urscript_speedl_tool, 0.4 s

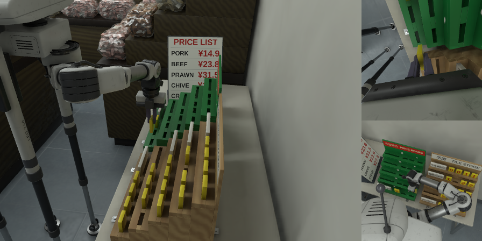R -100 620 968, 0 100 -1, 99 0 -11, 11. Base. Camera 783, 2 54 84, 100 -3 0

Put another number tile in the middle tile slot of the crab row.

speedl(in_tool([0.201, -0.023, 0.072, 0.00, 0.00, 0.00]), a=5)
rq_move(255)
set_base([0.000, 0.000, 0.000])
